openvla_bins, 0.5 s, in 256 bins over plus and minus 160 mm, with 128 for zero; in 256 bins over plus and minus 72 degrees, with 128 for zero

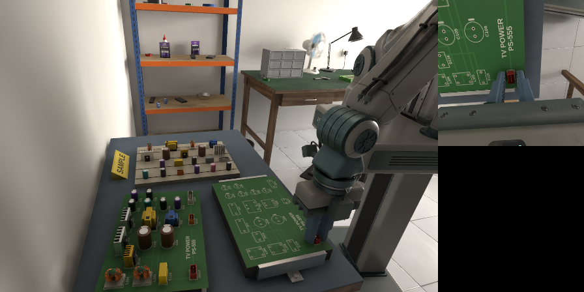R 194 176 503, -4 89 45, 96 -9 26, 18. Camera 423, 4 -89 -45

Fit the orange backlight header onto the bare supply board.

126 108 121 128 125 126 37
